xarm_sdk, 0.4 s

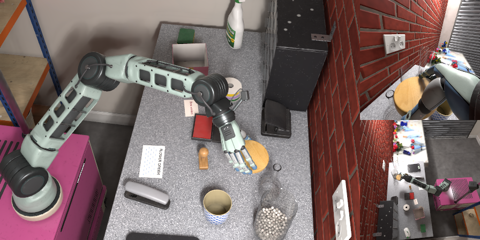R 1026 -77 1117, 60 -4 -80, 10 -99 12, 81, tips 13 -14 101, 18 82 106, 3 92 105, -10 88 102, -23 83 88. Camera 928 -736 2094, -9 61 -79, 99 15 -1
arm.set_servo_cartesian([1025.6, -77.5, 1116.7, 171.5, -35.8, 10.8])
arm.set_gripper_position(850)
arm.move_thumb(12.9, -14.3, 101.3)
arm.move_index(17.9, 82.2, 106.2)
arm.move_middle(3.0, 92.3, 104.9)
arm.move_ring(-10.4, 88.4, 102.1)
arm.move_little(-23.4, 83.0, 88.3)

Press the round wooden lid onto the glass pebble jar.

arm.set_servo_cartesian([1051.3, -145.4, 1123.3, 169.0, -38.6, 16.5])
arm.set_gripper_position(785)
arm.move_thumb(11.1, -6.4, 103.2)
arm.move_index(18.0, 80.3, 106.9)
arm.move_middle(3.9, 82.6, 106.7)
arm.move_ring(-9.7, 83.7, 103.0)
arm.move_little(-23.4, 83.5, 88.3)
